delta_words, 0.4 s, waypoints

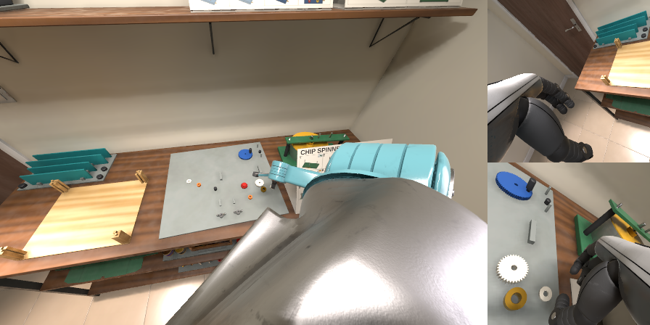R 149 637 460, 0 100 0, 37 0 93, 22, tips 16 21 107, 17 72 107, 6 44 74. L -558 240 -122, 0 100 0, 89 0 -45, 60, tips 15 -9 125, 23 -84 126, 7 -85 126. Base. Head -49 48. Camera 703, 0 74 67, 100 0 0

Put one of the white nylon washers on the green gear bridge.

R down 59 tipaway 1 open 1t500500500i500500500m500500500 L open 1t500500500i500500500m500500500 B500500500
